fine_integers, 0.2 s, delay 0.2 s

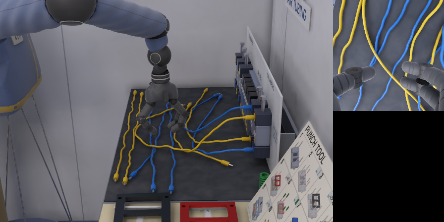R 678 -246 71, 2 -4 -100, 92 39 0, 45, tips 0 -35 163, 15 32 162, -15 33 163. Base. Camera 774 -1792 821, -5 91 -40, 100 4 -3
67789,-24577,7056,17187,25855,-327,4491,0,-3470,16261,1517,3248,16242,-1517,3293,16268,0,0,0

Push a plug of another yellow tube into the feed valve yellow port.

67878,-25125,6510,14342,27491,-239,2893,0,-2839,15848,1517,2238,16026,-1517,2175,16008,5,1,0
